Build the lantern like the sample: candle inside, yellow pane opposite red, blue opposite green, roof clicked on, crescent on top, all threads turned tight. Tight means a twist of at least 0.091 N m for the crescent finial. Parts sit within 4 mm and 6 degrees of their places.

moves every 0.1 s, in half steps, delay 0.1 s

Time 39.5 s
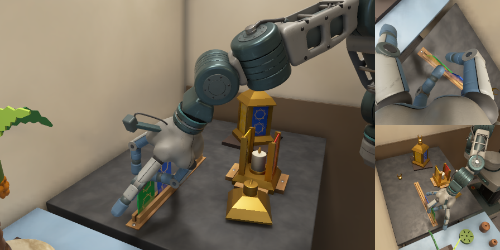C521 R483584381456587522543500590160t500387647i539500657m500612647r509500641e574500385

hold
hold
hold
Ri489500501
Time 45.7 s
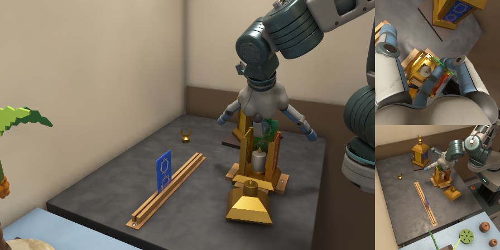C521 R549573423522586545590500457160t500387647i519500658m500612647r508500642e591483382

R500528500
R500524500
R500518500
R500510500
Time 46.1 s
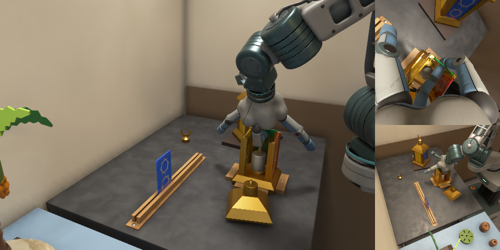C521 R549579423522587545590500457160t500387647i519500658m500612647r508500642e589483382

hold
Ri498500499r501500500
Ri497500498r502500499
Ri495500497
Ri509500499r503500498
Ri509500499
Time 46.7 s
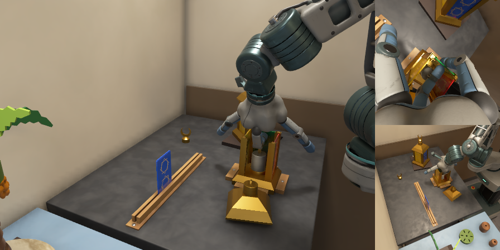C521 R549579423522587545590500457160t500387647i521500658m500612647r508500641e588483382

R500500500i509500499
Ri513500500
Ri510500501r501500498
Ri506500502
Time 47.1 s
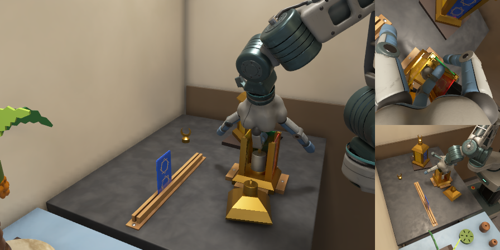C521 R549580423522587545590500457160t500387647i534500658m500612647r509500641e588483382

Ri501500501r500500499
Rr499500500
Rr498500501
Rr498500502
Rr499500502
Rr500500501
Rr501500500
R500498500r501500499
R499486497r502500499
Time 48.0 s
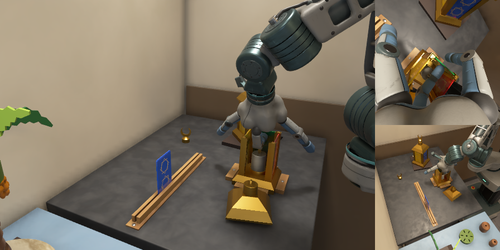C521 R549579423522587545590500457160t500387647i537500659m500612647r508500642e588483382

R498472495r502500498
R500454496500496500500
R496442499500490500500i501500500r500500499
R487446495500480500500i501500499r499500501
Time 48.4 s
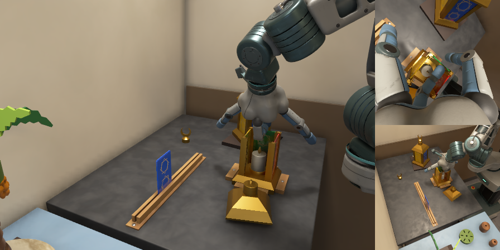C521 R548572422520587545591500459160t500387647i537500659m500612647r509500640e591483382

R473458488500468500500r499500501
R460474481500462500500i501500499
R454488479501462498500
R448500479501462498500
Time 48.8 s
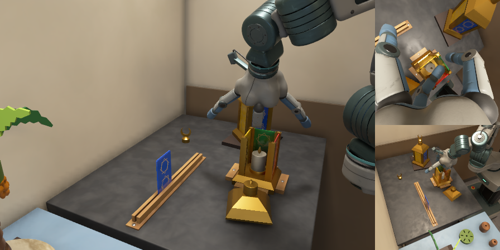C521 R543565420511587548597500477160t500387647i538500658m500612647r509500641e596483381

R448506479500462500500
R451506478499462502500
R451506478499462502500
R449506477499462502500
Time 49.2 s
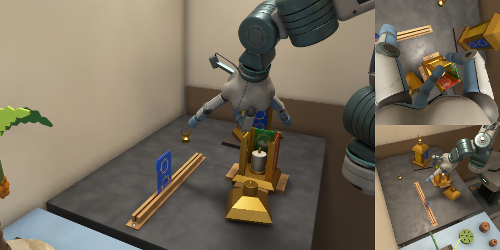C521 R530565415496587549600500509160t500387647i539500658m500612647r509500641e595483381

R450508479500462500500
R450508479500462500500
R450506479499462502500
R449506477499462502500
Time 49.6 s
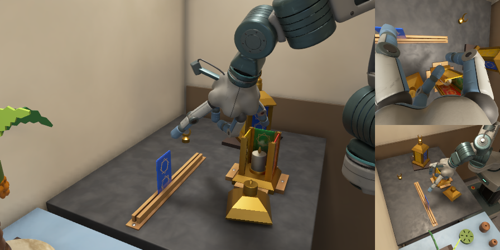C521 R519567410483587546593499536160t500387647i539500658m500612647r509500641e593483381

R449506477499460502500
R448506479499460502500
R451506482499462502500
R450506479499462502500
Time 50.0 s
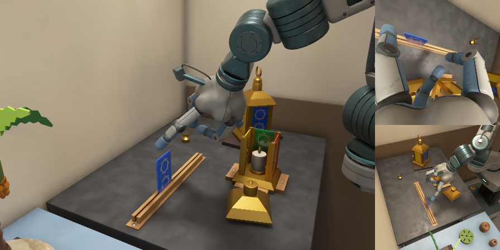C521 R509568406471587540581500558160t500387647i539500658m500612647r509500641e591483382

R450508479500462500500
R450510479500462500500
R452512480499462502500
R459520485497464501500
